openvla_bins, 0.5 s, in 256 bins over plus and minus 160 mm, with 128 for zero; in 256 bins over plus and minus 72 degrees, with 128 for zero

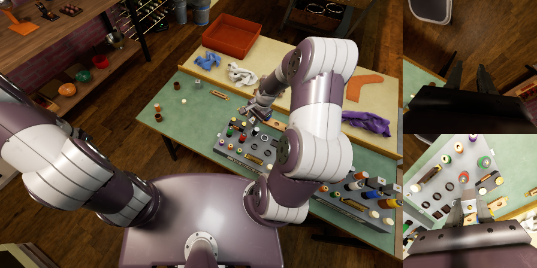R 236 -60 780, -1 46 89, -59 -72 36, 30. L -452 70 685, 0 47 89, -100 0 0, 34. Base. Head 0 62. Camera 866, 0 -47 -88

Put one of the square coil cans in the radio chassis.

211 168 137 128 118 109 55 128 128 128 128 128 128 92 128 128 128 128 128
